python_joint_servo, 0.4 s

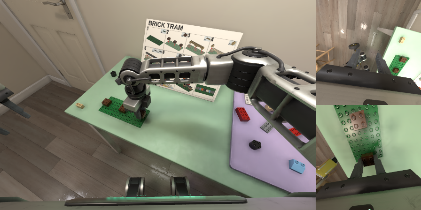R joints 79 2 -95 85 -101 83 19, 391 67 43, 0 0 -100, 91 -42 0, 30. L joints 73 101 -68 128 95 -92 94, 280 399 171, 0 0 -100, 91 -41 0, 46. Torso joints 356. Base. Head -1 53. Camera 114 -1 461, 61 -1 -80, -1 -100 0
right.servo_j([1.373, 0.040, -1.666, 1.486, -1.761, 1.457, 0.326])
right.gripper.move(0.030)
left.servo_j([1.274, 1.756, -1.191, 2.240, 1.666, -1.606, 1.642])
left.gripper.move(0.046)
torso.move(0.356)
base.move(0.000, 0.000, 0.000)
head.move(-0.013, 0.920)

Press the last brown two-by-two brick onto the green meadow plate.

right.servo_j([1.367, 0.044, -1.671, 1.486, -1.767, 1.449, 0.323])
right.gripper.move(0.000)
